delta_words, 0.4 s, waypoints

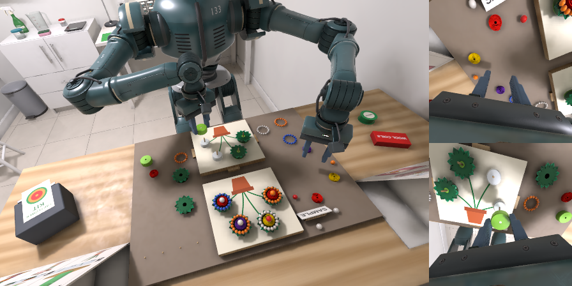R -85 456 494, 0 100 0, -78 0 -62, 39. L 253 486 375, 0 100 1, -91 0 42, 43. Base. Camera 568, -6 74 67, 100 9 0

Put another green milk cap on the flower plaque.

R down 1 close 9 L right 61 down 19 near 39 cw 1 B500500500
